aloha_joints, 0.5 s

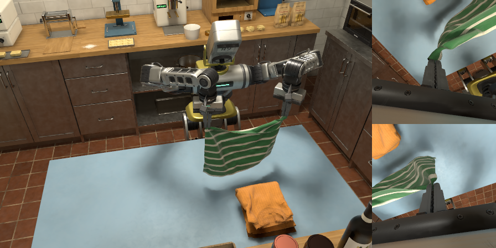R joints 132 29 -107 77 -55 103 57, 456 -156 1146, 0 0 -100, -17 -99 0, 3. L joints 129 31 -102 78 -59 106 3, 455 172 1147, -1 0 -100, -70 -71 0, 2. Torso joints 348. Base. Camera 1424 -397 1932, -78 12 -62, 18 98 -2
[2.259, 0.549, -1.781, 1.356, -1.026, 1.854, 0.045, 0.02, 2.305, 0.499, -1.861, 1.343, -0.969, 1.800, 0.991, 0.02, 0.348, 0.000, 0.000, 0.000]

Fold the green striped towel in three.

[2.200, 0.471, -1.794, 1.166, -1.082, 1.859, -0.073, 0.01, 2.242, 0.447, -1.877, 1.157, -1.025, 1.818, 0.857, 0.04, 0.348, 0.000, 0.000, 0.000]
